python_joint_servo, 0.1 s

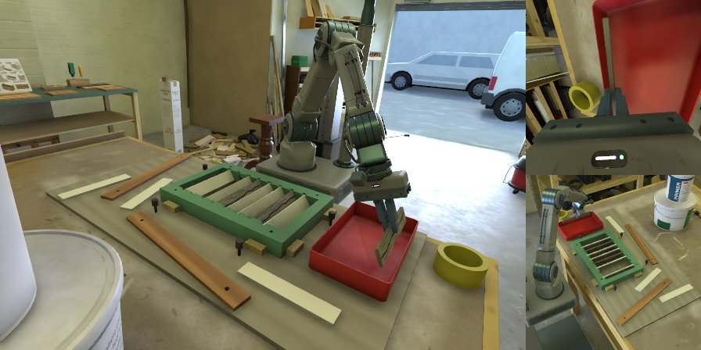R joints -48 31 -7 95 34 41 19, 450 457 99, 0 42 -91, 1 -91 -42, 7. Torso joints 503. Base. Camera 1096 546 463, -76 -52 -40, -58 81 4
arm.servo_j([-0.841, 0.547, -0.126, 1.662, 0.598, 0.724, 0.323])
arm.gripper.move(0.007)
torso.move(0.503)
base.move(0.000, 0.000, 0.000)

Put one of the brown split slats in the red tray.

arm.servo_j([-0.823, 0.583, -0.097, 1.692, 0.627, 0.660, 0.280])
arm.gripper.move(0.000)
